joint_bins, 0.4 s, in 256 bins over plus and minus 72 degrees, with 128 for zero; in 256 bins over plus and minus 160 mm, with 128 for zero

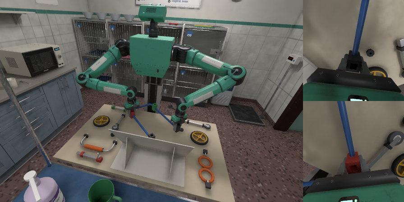R joints 55 32 -97 122 -129 86 49, 349 -76 65, 0 0 -100, 71 -71 0, 34. L joints 81 59 -122 121 -118 59 -64, 406 293 65, 0 0 -100, -70 71 0, 34. Torso joints 759. Base. Camera 1204 250 761, -84 -17 -52, -23 97 5

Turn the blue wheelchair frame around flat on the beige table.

118 125 129 135 118 136 161 55 132 118 126 117 136 124 101 1 128 128 128 128
